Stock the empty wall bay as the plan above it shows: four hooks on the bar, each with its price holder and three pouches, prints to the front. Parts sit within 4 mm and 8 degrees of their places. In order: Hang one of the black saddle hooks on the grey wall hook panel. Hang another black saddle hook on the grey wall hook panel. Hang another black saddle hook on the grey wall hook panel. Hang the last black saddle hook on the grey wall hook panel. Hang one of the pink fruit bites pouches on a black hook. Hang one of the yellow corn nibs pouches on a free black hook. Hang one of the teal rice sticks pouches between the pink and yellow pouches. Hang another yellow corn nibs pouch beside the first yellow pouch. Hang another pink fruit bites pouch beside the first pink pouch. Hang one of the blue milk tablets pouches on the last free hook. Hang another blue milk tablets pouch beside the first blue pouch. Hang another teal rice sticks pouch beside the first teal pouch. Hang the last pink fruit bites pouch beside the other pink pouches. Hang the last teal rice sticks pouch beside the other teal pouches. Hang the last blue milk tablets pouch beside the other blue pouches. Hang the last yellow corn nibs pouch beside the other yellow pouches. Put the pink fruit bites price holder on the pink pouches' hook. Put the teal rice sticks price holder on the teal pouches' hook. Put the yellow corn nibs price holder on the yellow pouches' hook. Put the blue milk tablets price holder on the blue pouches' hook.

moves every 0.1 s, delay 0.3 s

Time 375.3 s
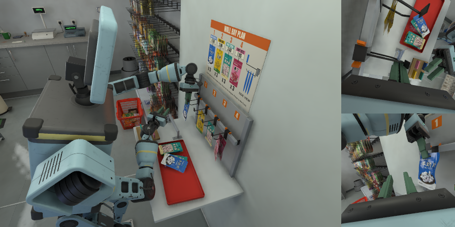C536 R492664483545488588589500454030e469688359 L525661488490594468410477463002e456626504

hold
hold
hold
hold
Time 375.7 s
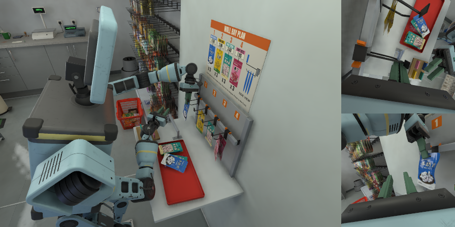C536 R492664483545488588589500454030e469688359 L525661488490594468410477463002e456626504

L501499501499502500500
L501499502499503500500
L502499503499503499500
L503500503
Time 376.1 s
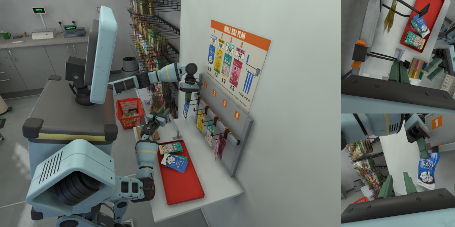C536 R492664483545488588589500454030e469688359 L525661488490594468410477463002e456626504

L503501502
L503502501
L504503501501499500500
L505503501501498499500
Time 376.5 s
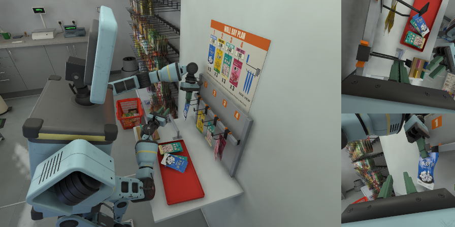C536 R492664483545488588589500454030e469688359 L526661490489594467409478466002e457626503

L507502502502496497500
L507503503502495497500
hold
hold
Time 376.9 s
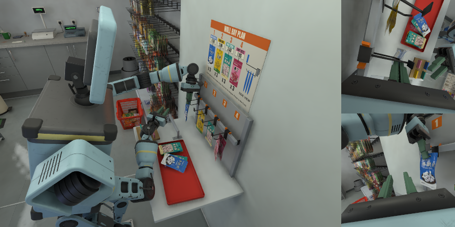C536 R492663483545488588589500454030e469688359 L528662490490594468409478465002e458626502

hold
hold
hold
hold
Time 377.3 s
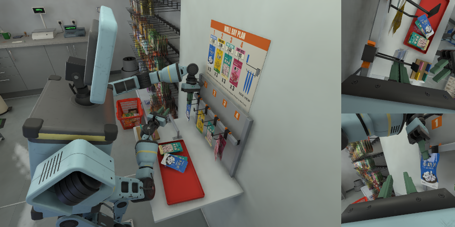C536 R492664483545488588589500454030e469688359 L529663490493595469410480461002e458626502

hold
hold
hold
hold
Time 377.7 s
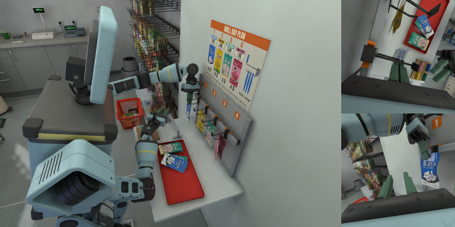C536 R492664483545488588589500454030e469688359 L529663490493595469410480461002e458626502

hold
hold
hold
hold
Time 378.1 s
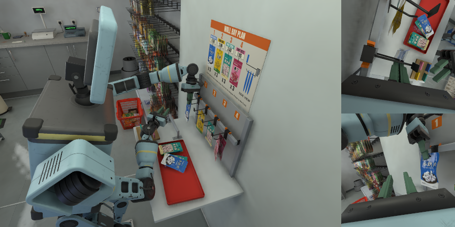C536 R492664483545488588589500454030e469688359 L529663490493595469410480461002e458626502

hold
hold
hold
hold
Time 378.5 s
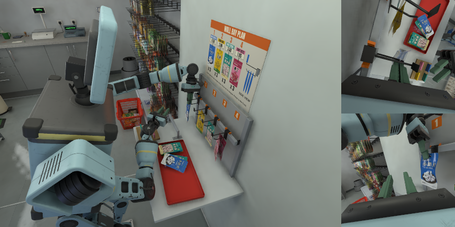C536 R492664483545488588589500454030e469688359 L529663490493595469410481461002e458626502

R504503490498500508495 L503501501501500496500
R508507478494500517500 L506503502502501492500
R511513465490502527500e529494475 L510503503503501489500
R512518457487503535500 L514503505504501487500
